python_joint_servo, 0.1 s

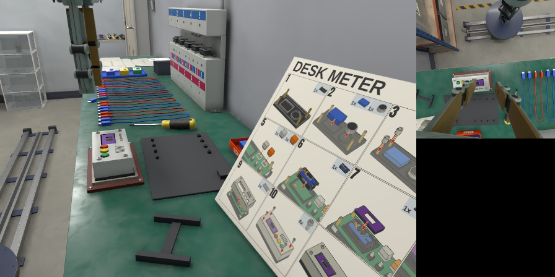R joints -25 27 116 0 36 168, 624 277 189, 1 1 -100, -60 80 0, 60. Torso joints 146. Base. Camera 1214 -178 346, -48 79 -40, 85 52 1
arm.servo_j([-0.435, 0.478, 2.033, 0.004, 0.622, 2.926])
arm.gripper.move(0.060)
torso.move(0.146)
base.move(0.000, 0.000, 0.000)

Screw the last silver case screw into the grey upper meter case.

arm.servo_j([-0.434, 0.462, 2.014, 0.004, 0.665, 2.925])
